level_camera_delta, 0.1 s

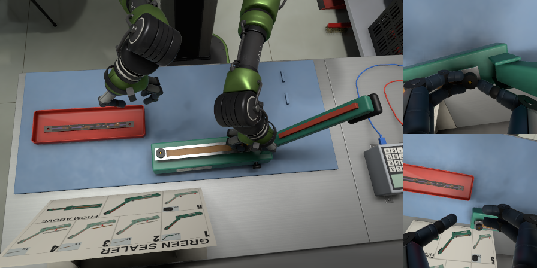R -120 703 315, 0 100 0, 94 0 34, 40, tips 0 -29 129, 12 28 130, -12 28 130. L 176 807 236, -2 100 1, 97 2 -23, 18, tips 0 20 128, 12 -18 131, -12 -12 130. Base. Camera 1756, 6 95 32, 100 -6 0

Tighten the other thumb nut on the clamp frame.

R500500500500500500501t500500500i500500500m500501500 L500500501500500500506t500503500i500497500m500496500 B500500500
